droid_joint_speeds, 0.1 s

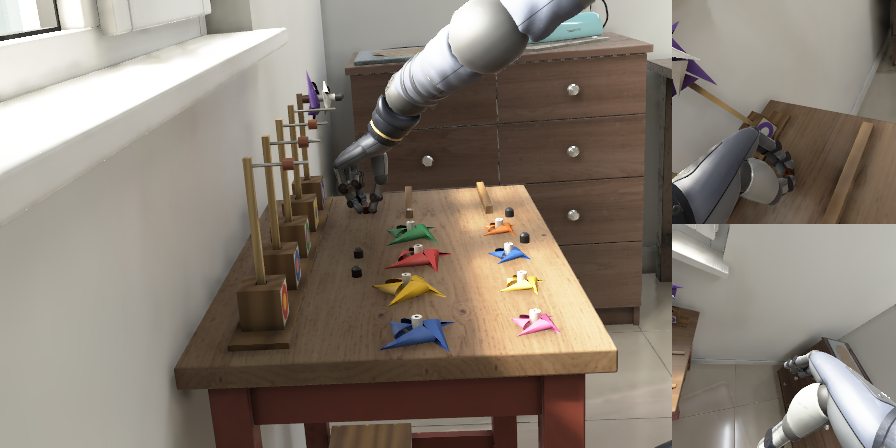R joints 76 49 -50 113 61 -99 50, 545 -226 419, 0 0 -100, 100 0 0, 96, tips 15 -12 123, 21 106 124, 4 106 125, -13 107 122, -28 104 102. L joints 51 28 -75 66 26 -49 61, 656 194 16, 0 0 -100, -99 -11 0, 5, tips 15 -35 124, 24 -55 126, 7 -55 125, -10 -40 60, -22 -41 54. Torso joints 717. Base. Camera -214 1243 393, 64 -71 -29, -76 -65 -8

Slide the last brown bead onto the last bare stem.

[0.00, 0.00, 0.00, 0.00, 0.00, 0.00, 0.00, 0.00, 0.000, 0.000, 0.000, 0.000, 0.000, 0.000, 0.000, 0.000, 0.000, 0.000, 0.000, 0.000, 0.000, 0.000, 0.000, -0.01, 0.17, -0.04, 0.57, -0.64, -0.36, 0.30, 1.00, 0.000, 0.000, 0.000, 0.000, 0.000, 0.000, 0.000, 0.000, 0.000, 0.000, 0.000, 0.000, 0.000, 0.000, 0.000, 0.000, 0.000, 0.000, 0.00]
